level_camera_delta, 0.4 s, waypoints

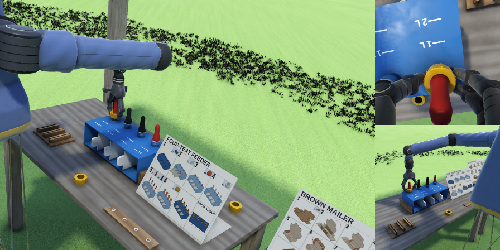R -252 909 1944, 0 100 0, -52 0 85, 49, tips 0 -34 177, 15 38 178, -15 37 178. Base. Camera 1093, 6 43 90, 99 -14 0

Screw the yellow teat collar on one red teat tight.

R497500499500577500485t500515496i500491498m500487497 B500500500
